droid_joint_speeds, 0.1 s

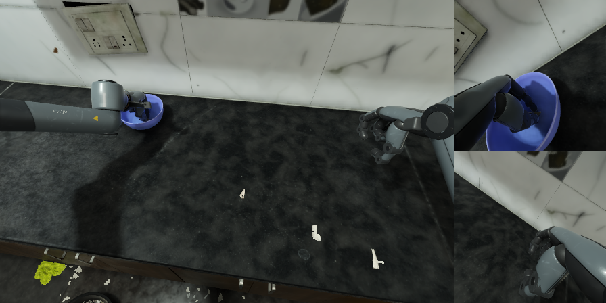R joints 10 56 7 110 62 -80 15, 558 -398 191, -5 15 -99, 99 10 -4, 17, tips 17 23 107, 26 70 109, 6 44 75, -13 40 67. L joints 79 47 -113 72 46 -32 93, 743 233 25, 6 1 -100, -98 -18 -6, 0, tips 17 -36 124, 24 -55 124, 6 -44 69, -13 -41 62. Torso joints 676. Camera 211 -139 584, 60 9 -80, 14 -99 -1

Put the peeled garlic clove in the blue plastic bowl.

[0.00, 0.00, 0.00, 0.00, 0.00, 0.00, 0.00, 0.82, 0.000, 0.000, 0.000, 0.000, 0.000, 0.000, 0.000, 0.000, 0.000, 0.000, 0.000, 0.000, 0.00, 0.00, 0.00, 0.00, 0.00, 0.00, 0.00, 0.98, 0.000, 0.021, -0.001, 0.000, -0.019, -0.001, 0.000, 0.000, 0.011, 0.000, 0.000, 0.000, 0.000]
